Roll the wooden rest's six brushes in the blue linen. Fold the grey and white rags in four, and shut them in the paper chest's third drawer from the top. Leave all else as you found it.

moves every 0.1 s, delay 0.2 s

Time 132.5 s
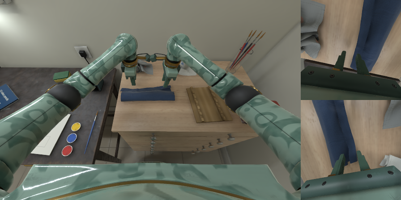C558 R519618350489599499492500600032e574577296 L478620351500600501503501400031e432576298 E500558

R491502503501497493500 L500500491500499500500
hold
L501500499
hold
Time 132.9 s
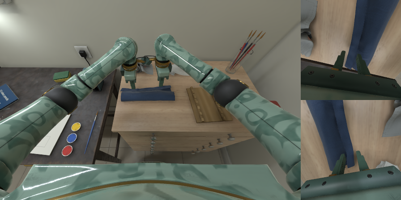C558 R514620351501600500486500599032e564573299 L478621347500600501505501400033e429578296 E500558

hold
hold
R500507501 L500506501
R500513502 L500513502
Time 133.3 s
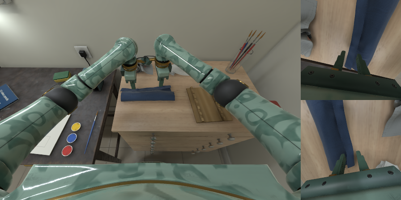C558 R514620351500600500486500599032e564573299 L478621347500600500505500400033e429578296 E500558

R499517502 L500517502
R500515502 L500515503
R500511501 L500510502
R500507500 L500506500
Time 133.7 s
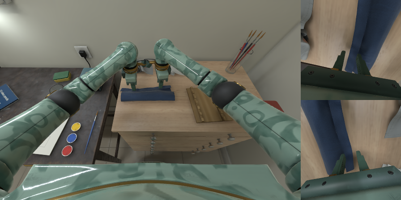C558 R514625352500600500486500599032e563575298 L478627348500600500505500400033e430580295 E500558

R500505500 L500504499
R500504499 L500504499
R500504499 L500504500
R500504500 L500504500
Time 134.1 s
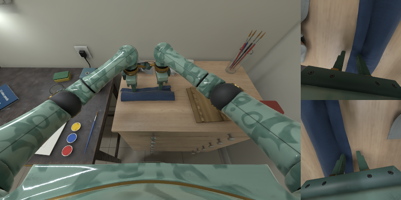C558 R514628353500600500487500599032e562576298 L478630348500600500505500400033e431581294 E500558

hold
hold
L500501500
hold
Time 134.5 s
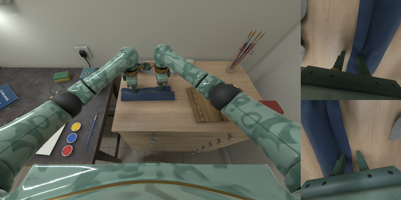C558 R514630353500600500486500599032e561577298 L478631348500600500505500400033e431582294 E500558

hold
R500500499500500500495 L500501499500500500494
R500500498 L500501498
R500501497500500500495 L500501497
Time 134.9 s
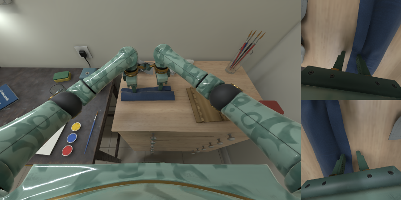C558 R514630353500600500486500599032e561576298 L478631348500600500505500400033e431582294 E500558

R500501497 L500500497500500500494
R501500497500500500496 L500500496
R501500497 L500501497500500500494
R500501497500500500495 L500501497
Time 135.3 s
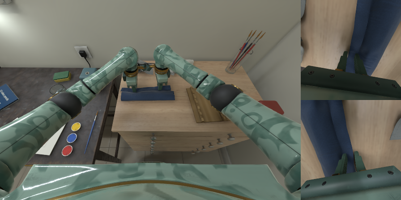C558 R514630352500600500486500599018e562577298 L478631347500600500505500400021e431582294 E500558

R500501497 L499500497500500500495
R500500497500500500496 L499500497
R500500497 L500501497500500500497
R500501497500500500497 L501501497
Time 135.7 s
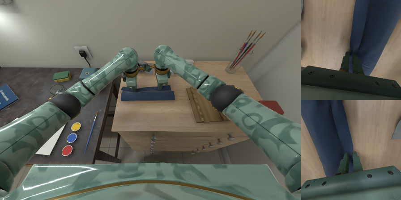C558 R514630351500600500486500599009e563577297 L478631346500600500505500400010e430583293 E500558

R500501497 L500501497
L500501498
hold
R501502499 L500501499
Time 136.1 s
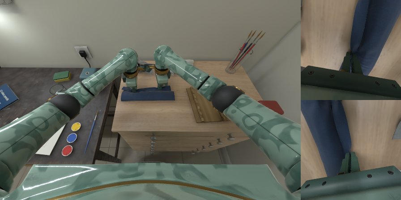C558 R514629350500600500486500599005e563578297 L478631345500600500505500400006e429583293 E500558

R501502499500500500504 L500501499500500500497
hold
hold
hold
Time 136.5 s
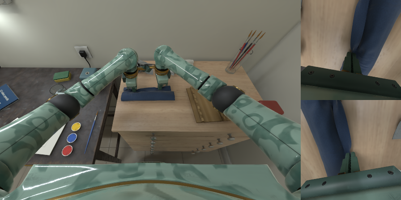C558 R514629350500600501486499599004e564578297 L478630345500600501505501400002e429583293 E500558

hold
R501502499 L500502499
hold
R500502500499500500504
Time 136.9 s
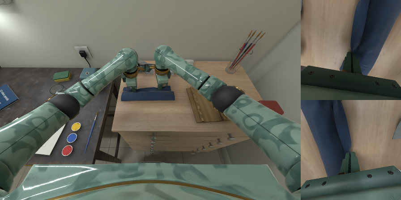C558 R514629350500600501486499599004e564578297 L478630345500600501505501400002e429583293 E500558

hold
hold
hold
hold
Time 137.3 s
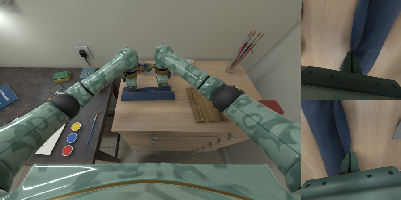C558 R514629350500600500486500599003e563578297 L478630345500600501505501400002e429583293 E500558

hold
R501497497500501500500 L501498498499501500500
R501492495500502500500 L501493496
R501489495500503500504 L500490496500502500500
R499486495500503500500 L500488496500502500500
R499485494500502500500 L500487496500502500500
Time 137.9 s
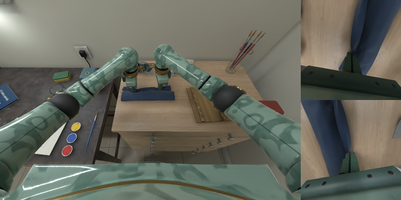C558 R515627349500600500488500599003e565578297 L478629344500600500504500400002e428583293 E500558

R500486494500502500500e503499500 L500487496500502500500
R500487495500503500500 L500488496
R500487494 L500489495500501500500
R500487492500502500500 L500489493500501500500e497498501
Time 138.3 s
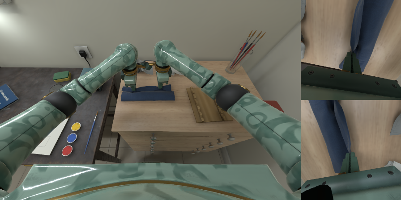C558 R514622347500600500491500600002e567577297 L478624343500600500501500400002e426581294 E500558

R500487489500502500500 L500489491e495499500
R500488488499503500500 L500489489
R500488487499503500500 L500489489
R500488487 L500489489
